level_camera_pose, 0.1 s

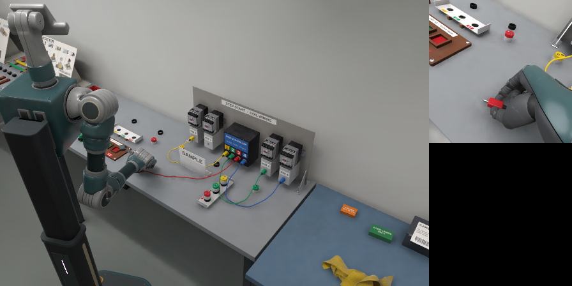R -376 1240 1430, -37 92 13, 33 0 94, 3, tips 16 34 124, 16 58 125, 7 44 68, -9 40 59, -21 39 54. Base. Camera 1255, -1 61 80, 100 2 0
R406810607463592513533500594003t500500500i500500500m500500500r500500500l500500500 B500500500

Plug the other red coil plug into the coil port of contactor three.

R407809608464592513533499594000t501514495i502486495m500500498r500501498l500500499
